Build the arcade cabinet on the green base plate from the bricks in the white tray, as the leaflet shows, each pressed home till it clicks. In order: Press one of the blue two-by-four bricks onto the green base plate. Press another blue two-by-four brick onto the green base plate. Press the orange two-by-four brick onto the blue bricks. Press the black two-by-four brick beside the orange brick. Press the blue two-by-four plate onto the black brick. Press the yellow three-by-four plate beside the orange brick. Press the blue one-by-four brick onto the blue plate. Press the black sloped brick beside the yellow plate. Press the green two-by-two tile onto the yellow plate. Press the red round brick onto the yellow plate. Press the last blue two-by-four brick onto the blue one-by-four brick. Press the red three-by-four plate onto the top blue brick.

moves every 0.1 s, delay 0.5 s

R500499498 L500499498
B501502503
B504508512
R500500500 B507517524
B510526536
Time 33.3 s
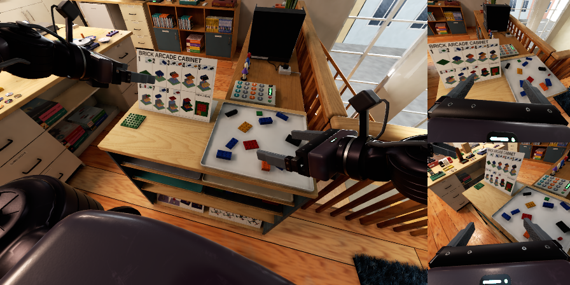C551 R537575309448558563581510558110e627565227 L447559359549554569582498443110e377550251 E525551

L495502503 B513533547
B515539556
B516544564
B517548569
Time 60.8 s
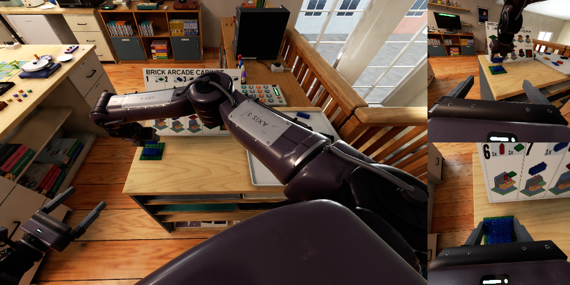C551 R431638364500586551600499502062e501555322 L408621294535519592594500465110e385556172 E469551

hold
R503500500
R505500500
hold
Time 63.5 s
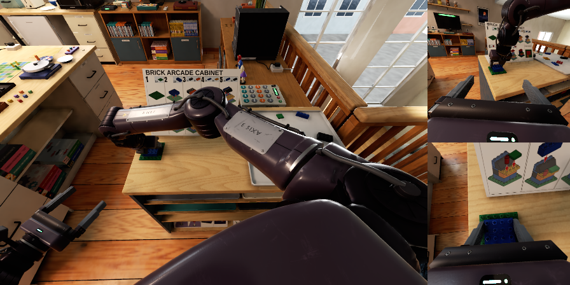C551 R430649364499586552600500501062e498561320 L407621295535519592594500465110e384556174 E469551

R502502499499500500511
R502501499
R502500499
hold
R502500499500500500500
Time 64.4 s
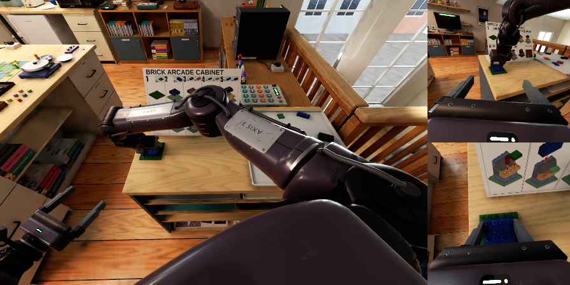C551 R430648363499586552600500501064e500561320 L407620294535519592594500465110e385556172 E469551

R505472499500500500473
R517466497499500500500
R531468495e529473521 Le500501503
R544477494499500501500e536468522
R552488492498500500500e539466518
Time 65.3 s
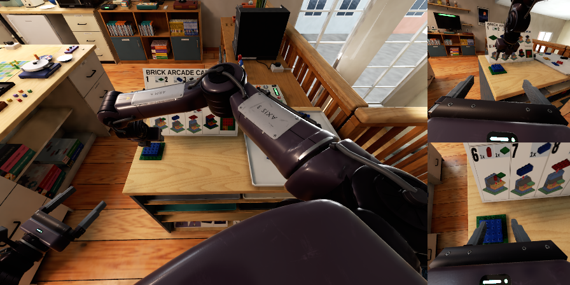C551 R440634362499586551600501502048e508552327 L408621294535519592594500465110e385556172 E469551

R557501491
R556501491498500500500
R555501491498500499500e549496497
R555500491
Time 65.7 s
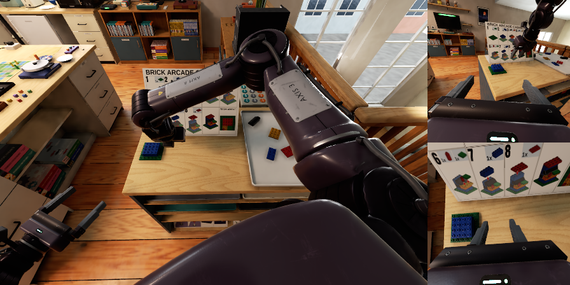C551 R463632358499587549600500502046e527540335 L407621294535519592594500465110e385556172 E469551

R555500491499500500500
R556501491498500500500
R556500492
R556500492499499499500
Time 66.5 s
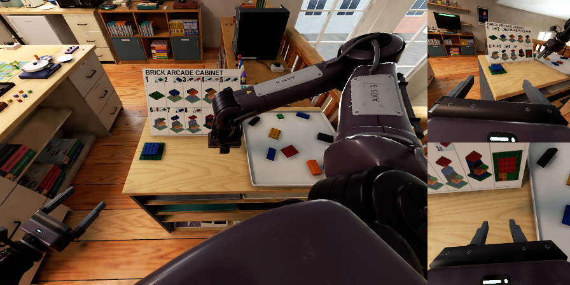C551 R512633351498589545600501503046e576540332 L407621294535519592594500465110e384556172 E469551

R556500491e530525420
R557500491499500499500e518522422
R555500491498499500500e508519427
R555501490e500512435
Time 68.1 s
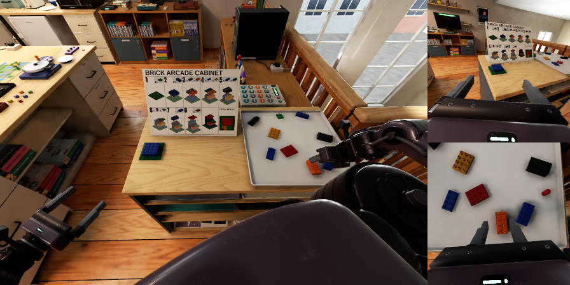C551 R604638339498593537600500506046e619556242 L407621295535519592594500465110e383557173 E469551

hold
hold
R499500499
hold
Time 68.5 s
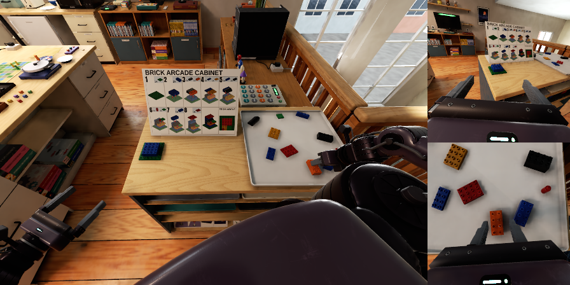C551 R605641338497593537600500507046e619552243 L407621295535519592594500465110e383556173 E469551

hold
R500499499
hold
R500501500
R498508501e504494508
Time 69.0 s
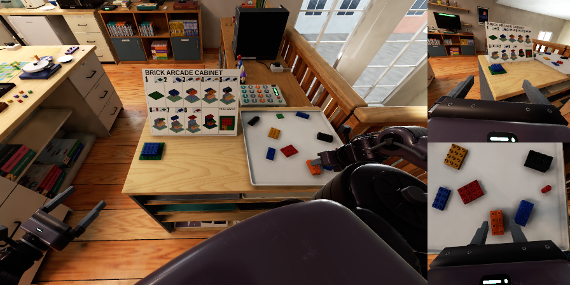C551 R605641338497593537600500507046e619552243 L407621295535519592594500465110e383556173 E469551

R496515502e505491514
R497517501
R499514500
R500507499
hold
R500499499
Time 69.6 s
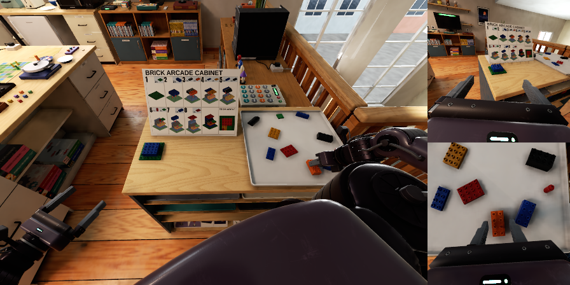C551 R604644339497593537600500506046e620552245 L407621295535519592594500465110e383557173 E469551

R500500499500500500460
R500500500500500500460
R500499500500500500460
hold
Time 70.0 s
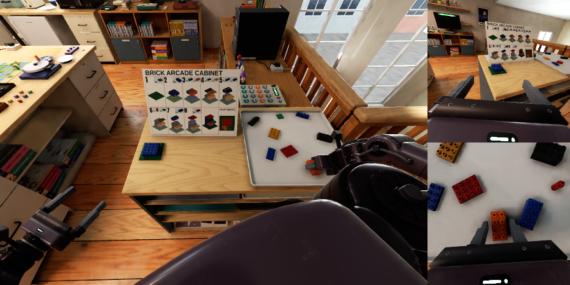C551 R604650339497593537600500507046e620551248 L407621295535519592594500465110e383557173 E469551

R500499499500500500465
hold
hold
hold
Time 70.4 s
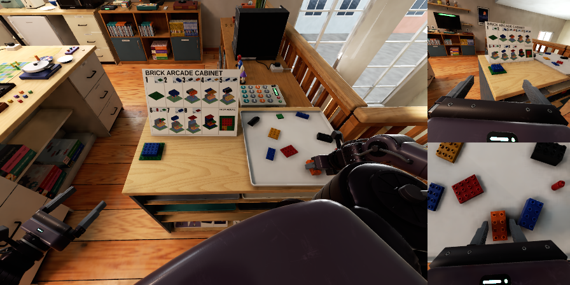C551 R604650339497593537600500506042e620551248 L407621295535519592594500465110e383557173 E469551

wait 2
R500487499
R496474499
R483471500e499495498 Le500500499
R467474503e501498506
R456482506e504500518
R450490506e506504528
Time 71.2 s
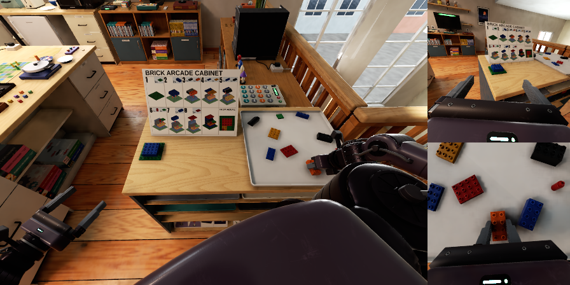C551 R604650339498593537600500506030e620551248 L407621295535519592594500465110e383557173 E469551

R448496507500501500500e505506537
R448499506e504506545
R448499506e500503553
R448498506e496504559
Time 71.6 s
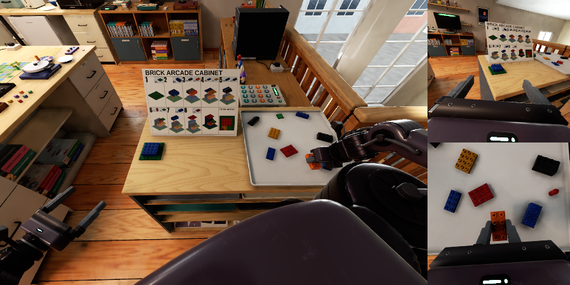C551 R596638340497593537600500506030e620548248 L407621295535519592594500465110e383556173 E469551

R447498506e489504565
R447499506e481503569
R448499506500501500500e473503570
R448499506
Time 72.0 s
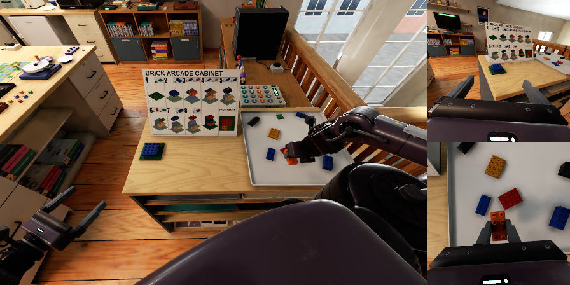C551 R573636343498593537600500505030e622551263 L407621295535519592594500465110e383557173 E469551

R448498505
R447499505
R447499505
R447499505500501501500e443491543
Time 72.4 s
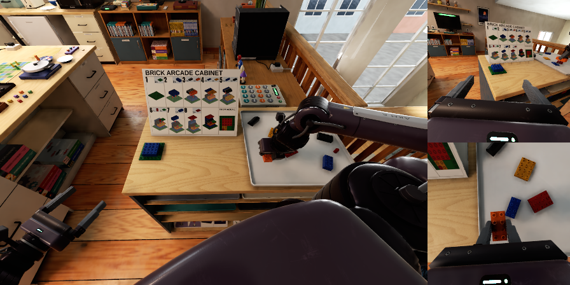C551 R550635345498593537600500506030e617552291 L407621295535519592594500465110e383557173 E469551

R447499505e439482537
R448498506e436476529
R448498505500500500500e437473520
R448497506e437476513
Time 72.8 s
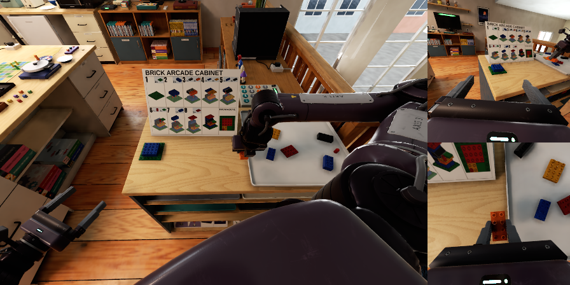C551 R527635348499593537600499505030e599553318 L407621294535519592594500465110e384556172 E469551

R449498506e441485507
R449499506
R449499506500501501500
R449498506
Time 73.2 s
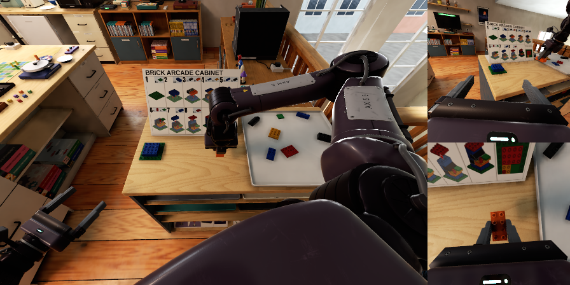C551 R503635350499593537600500504030e572546334 L407621294535519592594500465110e384556172 E469551

R449499506
R448499506
R450500506
R451502505
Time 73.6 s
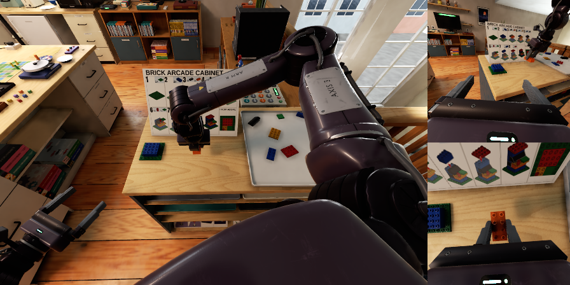C551 R480634353499593537600499503030e547539338 L407621294535519592594500465110e384556172 E469551

R457506505
R465510504500501500500
R480513503
R493514501
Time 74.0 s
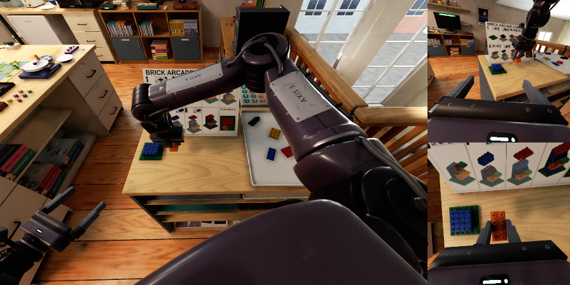C551 R456634356500593537600500502030e525541334 L407621294535519592594500465110e384556172 E469551

R500509501
hold
hold
hold
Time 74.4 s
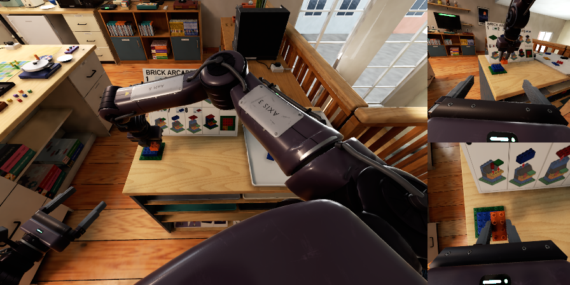C551 R437637358500593537600499501030e506547325 L408621294535519592594500465110e385556172 E469551

hold
hold
R503499500
R504499500
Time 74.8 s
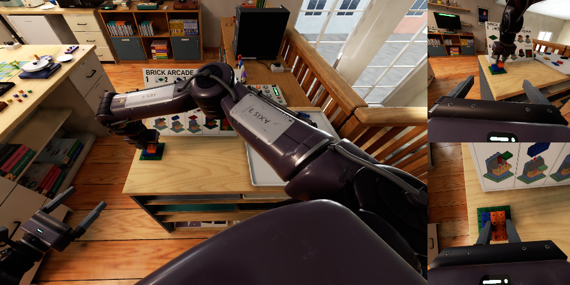C551 R434641358500593537600500501030e503550323 L408621294535519592594500465110e385556172 E469551

hold
R502499499
hold
hold
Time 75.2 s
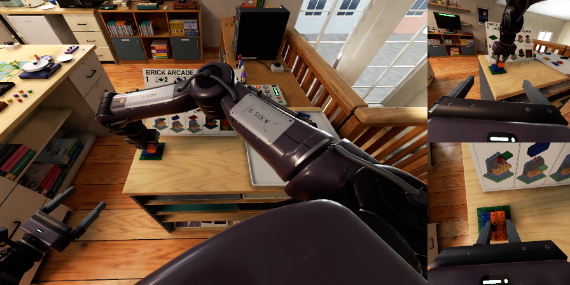C551 R434641358500593537600500501030e503550323 L408621294535519592594500465110e385556172 E469551

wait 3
R502501500
R502503501501500501500
R502504501
R502503500
R502502499
R501503499
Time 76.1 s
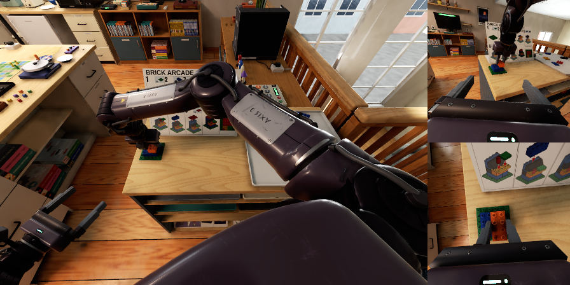C551 R435641358500593537600500501030e503550324 L408621294535519592594500465110e385556172 E469551

R501507498499500500500
R501511498
R501515497498500500500
R502519497e494508496
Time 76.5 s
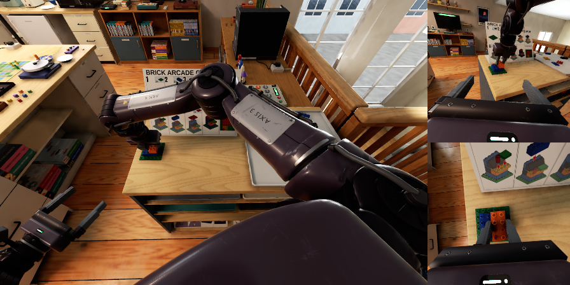C551 R435643359499593538600500501030e504551324 L408621294535519592594500465110e385556172 E469551

R502520497e495509497
hold
hold
hold
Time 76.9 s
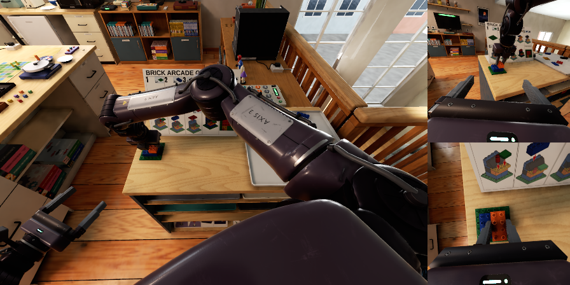C551 R434643360499593538600500501030e502552324 L407621295535519592594500465110e384556173 E469551

hold
R502510498498500500500
R503502499499500500500
R502497499
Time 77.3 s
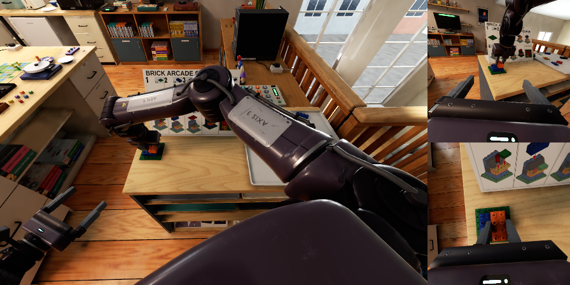C551 R434644361499592538600500501030e501552324 L407621295535519592594500465110e383557175 E469551

R502494499
R503493498
hold
hold
hold
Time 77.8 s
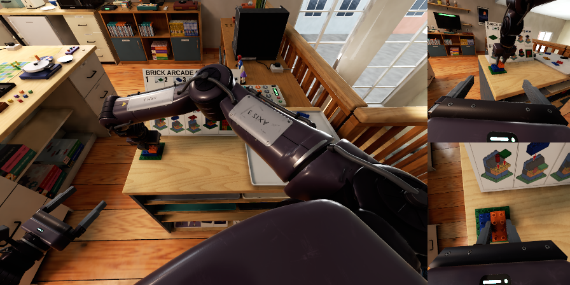C551 R434643360500592538600500501030e502551324 L407621295535519592594500465110e384557173 E469551

hold
hold
hold
hold
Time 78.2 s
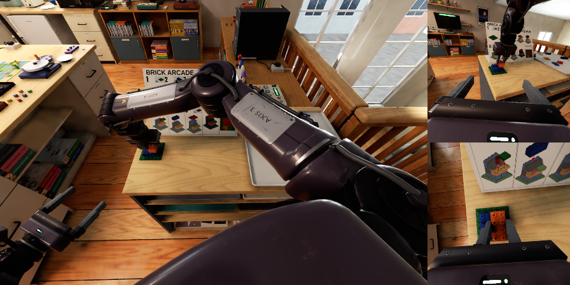C551 R435642359500593537600500501030e503549324 L408621294535519592594500465110e385556172 E469551

hold
R501501499
R500503499
R501503499
R502502499
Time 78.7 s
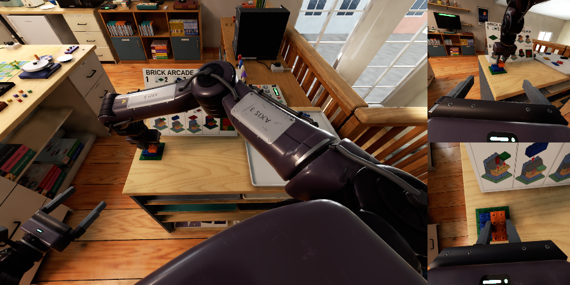C551 R435642359500593537600500501030e503550324 L408621294535519592594500465110e385556172 E469551

R502502499
R502503500
R502506499499500500500
R502510498
R502514498498500500500
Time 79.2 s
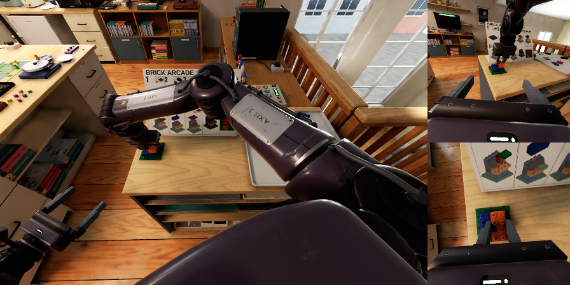C551 R435643359500593537600500501030e503550323 L408621294535519592594500465110e385556172 E469551

R502517497497500500500
R502516497
hold
hold
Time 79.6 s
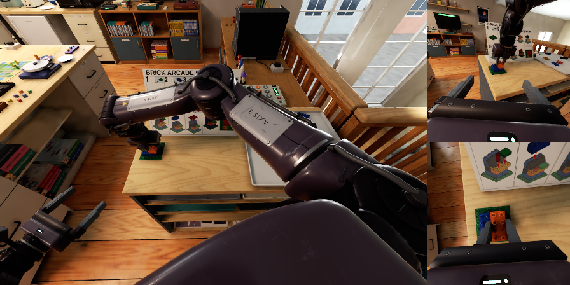C551 R434644359500593537600500501030e503551324 L407621294535519592594500465110e384556173 E469551

hold
hold
R502508498498500500500
R502502499500500500511
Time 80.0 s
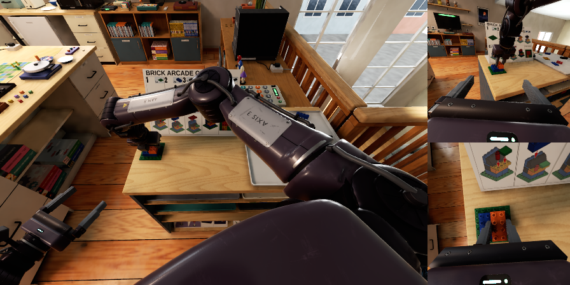C551 R434645360499593538600500501030e501552324 L407621295535519592594500465110e384557174 E469551

R502500499
hold
R502500499
hold
hold
